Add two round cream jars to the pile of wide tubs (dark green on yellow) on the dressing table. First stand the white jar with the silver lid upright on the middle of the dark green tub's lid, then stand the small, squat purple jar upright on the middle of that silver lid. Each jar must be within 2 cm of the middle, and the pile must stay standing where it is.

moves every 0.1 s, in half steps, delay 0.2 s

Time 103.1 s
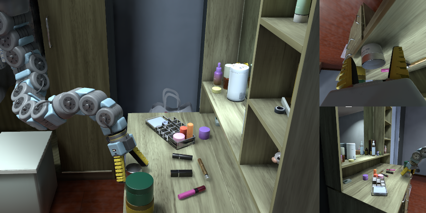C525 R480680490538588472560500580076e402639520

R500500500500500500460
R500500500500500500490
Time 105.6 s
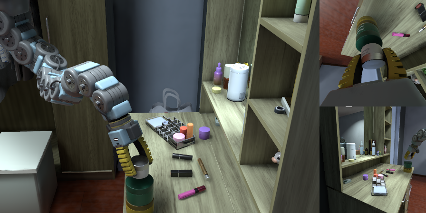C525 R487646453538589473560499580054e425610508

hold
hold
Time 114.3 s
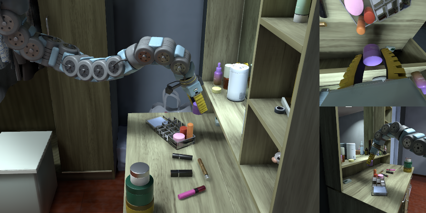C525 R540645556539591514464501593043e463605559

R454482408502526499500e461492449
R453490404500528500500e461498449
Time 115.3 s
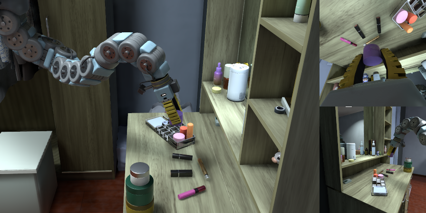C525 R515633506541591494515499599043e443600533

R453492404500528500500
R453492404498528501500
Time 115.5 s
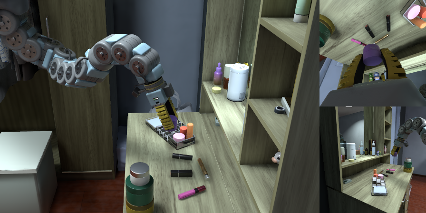C525 R509633493539591489528500596043e439598527

R455494405498528501500
R456498407500526500500
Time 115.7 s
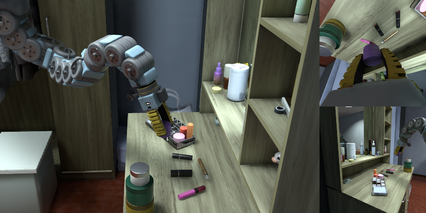C525 R503632482538591485538499593043e438596523

R456502407497522499500e493482473
R462504420497514499500e495480477
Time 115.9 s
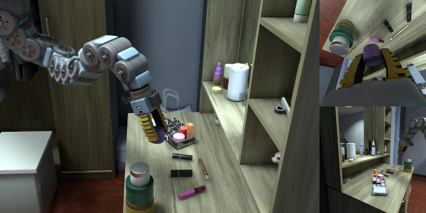C525 R498632472536592482547499588043e437594520

R467510437498508501500
R476514451
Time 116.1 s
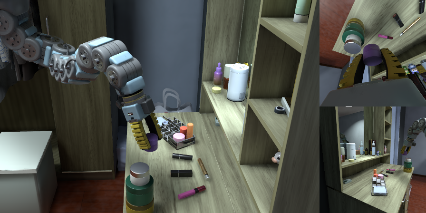C525 R494632464535591479553499585043e437593518

R485518467
R493512485
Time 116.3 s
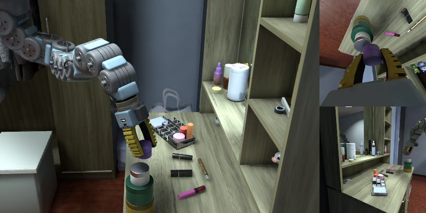C525 R490633457534591478556499583043e436591515

hold
hold
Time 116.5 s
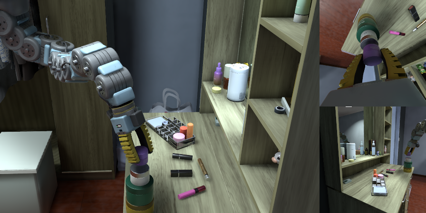C525 R488636452534591477556500583043e435592512

hold
hold
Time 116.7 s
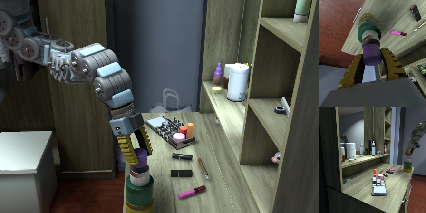C525 R488636452534591477556500583043e435592512

R500506500
R502514499
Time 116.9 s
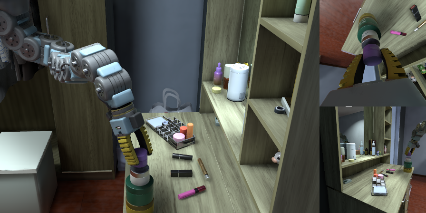C525 R488636452534591477556500583043e435592512

R502516499
R502514499
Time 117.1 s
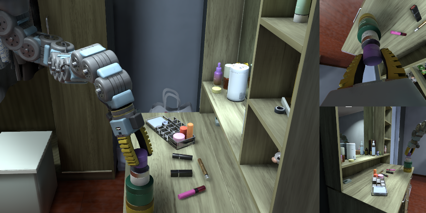C525 R488637452534591477556500583043e435593512

R500510500
R500506500
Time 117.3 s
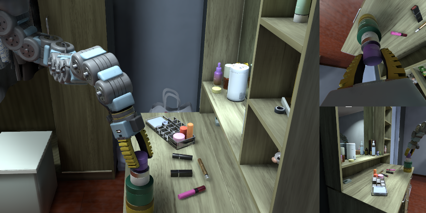C525 R488639452534591477556500583043e435594512

hold
hold
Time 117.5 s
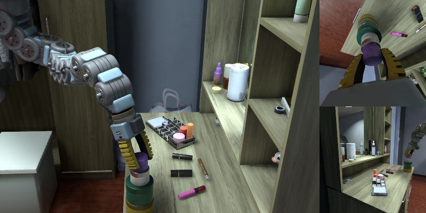C525 R488640452534591477556500583043e435595512

R500504500500500500529
hold
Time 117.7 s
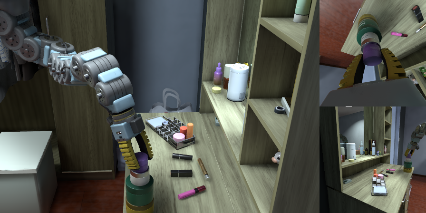C525 R488640452534591477556500583043e435595513

hold
hold
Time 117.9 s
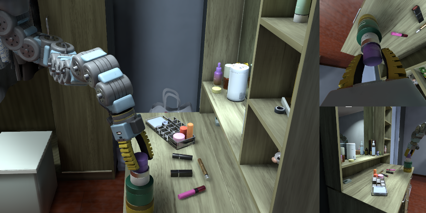C525 R488640452534591477556500583062e435595513

hold
hold
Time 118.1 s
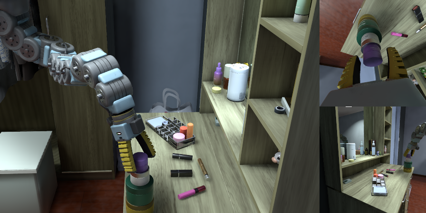C525 R488640452534591477556500583071e435595513

R494488502500500500521
R487468506
R479448513
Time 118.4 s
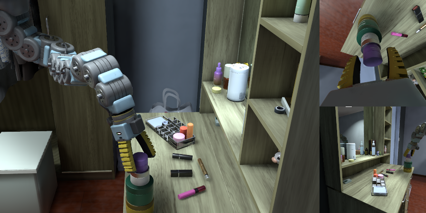C525 R488640452534591477556500583071e435595513

R473436521
R465432524
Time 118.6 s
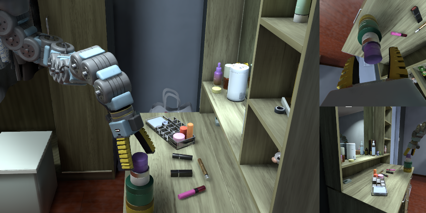C525 R486635453534591477556501583091e433592513

R464432524e464480493
R464446524e459490484
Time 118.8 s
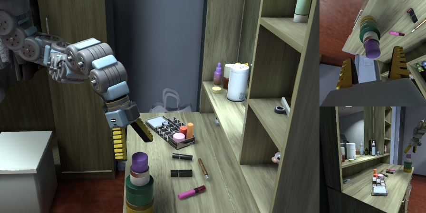C525 R483627456534591476556501583092e430589514

R468460519e477480499
R481472514e494476508
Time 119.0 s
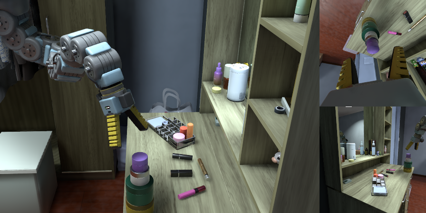C525 R480621458534591476556501583092e427588514

R494486508
hold
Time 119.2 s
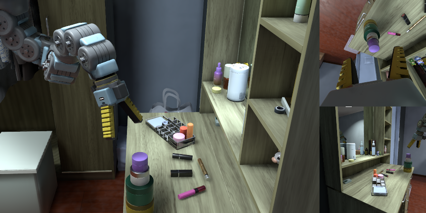C525 R476616460534591476556501583092e424586514

hold
hold
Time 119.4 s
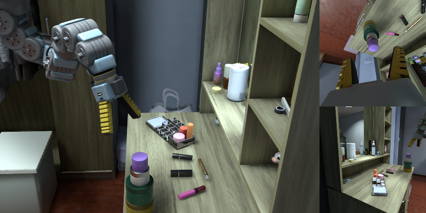C525 R475615461534591477556500583092e424585514

hold
hold
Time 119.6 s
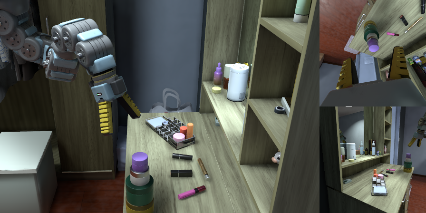C525 R475615461534591477556500583092e424585514

hold
hold
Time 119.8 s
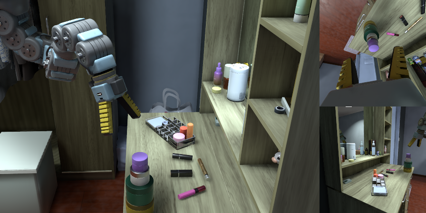C525 R475615461534591477556500583092e424585514

hold
hold
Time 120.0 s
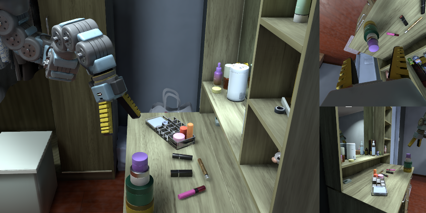C525 R475615461534591477556500583092e424585514

hold
hold
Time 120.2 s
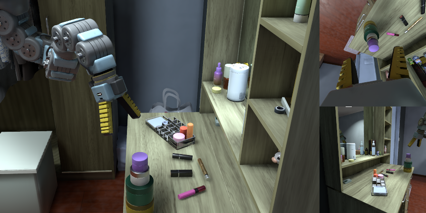C525 R475615461534591477556500583092e424585514

done
